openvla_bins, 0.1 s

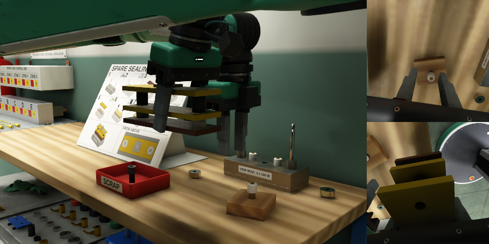R -12 -1 587, -18 92 34, -72 11 -69, 56. L 91 45 687, 0 99 17, 72 -12 68, 36. Base. Camera 278, -1 -99 -17

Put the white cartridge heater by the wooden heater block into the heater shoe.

128 128 128 128 128 128 106 135 134 125 128 128 128 84 128 128 128
